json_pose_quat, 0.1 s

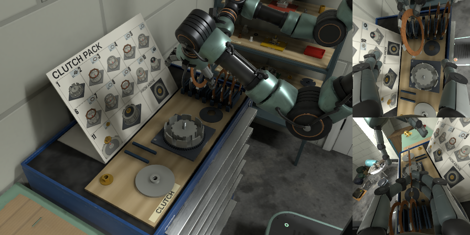R 574 2 194, 8 91 -41, 94 -21 -28, 0, tips 0 -7 145, 12 7 146, -12 7 146. L 581 126 207, 21 -50 -84, -95 9 -30, 126, tips 0 73 145, 12 -72 147, -12 -72 147. Base. Camera 302 886 757, 29 -69 -67, -92 -40 1
{"right": {"position": [0.574, 0.002, 0.194], "rotation": [0.423, -0.700, -0.464, -0.339], "gripper": 0.000, "thumb": [0.000, -0.007, 0.145], "index": [0.012, 0.007, 0.146], "middle": [-0.012, 0.007, 0.146]}, "left": {"position": [0.581, 0.126, 0.207], "rotation": [0.082, 0.618, -0.733, 0.270], "gripper": 0.126, "thumb": [0.000, 0.073, 0.145], "index": [0.012, -0.072, 0.147], "middle": [-0.012, -0.072, 0.147]}, "base": [0.000, 0.000, 0.000]}

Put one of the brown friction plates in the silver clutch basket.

{"right": {"position": [0.579, 0.015, 0.195], "rotation": [0.448, -0.761, -0.393, -0.256], "thumb": [0.000, 0.012, 0.134], "index": [0.012, -0.009, 0.139], "middle": [-0.012, -0.009, 0.138]}, "left": {"position": [0.581, 0.126, 0.206], "rotation": [0.082, 0.618, -0.734, 0.270], "thumb": [0.000, 0.073, 0.146]}}
